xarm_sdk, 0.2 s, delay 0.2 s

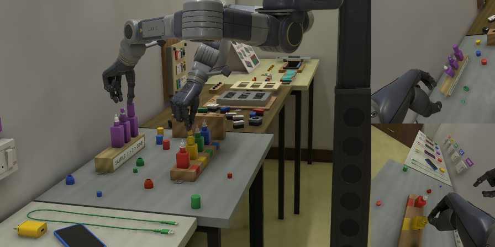R 373 123 136, 1 1 -100, 40 92 1, 0, tips 12 42 124, 17 50 125, 6 44 68, -10 40 60, -21 40 55. L 542 218 242, 0 0 -100, -88 48 0, 39, tips 15 -20 125, 24 -74 125, 6 -74 125, -10 -40 66, -22 -39 60. Base. Camera -117 1641 576, 30 -92 -26, -95 -30 -4
right.set_servo_cartesian([372.5, 123.0, 136.0, 179.2, 0.2, 156.2])
right.set_gripper_position(0)
right.move_thumb(11.8, 41.7, 124.4)
right.move_index(17.4, 49.5, 125.0)
right.move_middle(6.2, 43.6, 67.7)
right.move_ring(-9.6, 40.5, 59.9)
right.move_little(-21.1, 40.4, 54.9)
left.set_servo_cartesian([542.3, 218.0, 241.6, -179.9, -0.2, -118.7])
left.set_gripper_position(341)
left.move_thumb(15.3, -20.1, 124.6)
left.move_index(23.7, -73.7, 125.1)
left.move_middle(6.1, -73.6, 125.1)
left.move_ring(-9.9, -40.4, 65.9)
left.move_little(-21.5, -39.5, 59.5)
base.move(0.0, 0.0, 0.0)

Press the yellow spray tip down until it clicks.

right.set_servo_cartesian([371.2, 120.8, 116.2, 179.8, 0.0, 156.3])
right.set_gripper_position(3)
right.move_thumb(17.5, 65.6, 114.6)
right.move_index(21.6, 27.5, 113.6)
right.move_middle(6.2, 43.6, 63.6)
right.move_ring(-9.6, 41.4, 56.9)
right.move_little(-21.3, 41.4, 52.1)
left.set_servo_cartesian([543.0, 218.3, 241.5, -179.9, -0.2, -118.7])
left.move_thumb(15.3, -19.7, 124.4)
left.move_index(23.7, -73.9, 125.0)
left.move_middle(6.1, -72.8, 125.4)
left.move_ring(-9.9, -40.5, 65.6)
left.move_little(-21.1, -39.6, 58.9)
base.move(0.1, 0.1, 0.0)
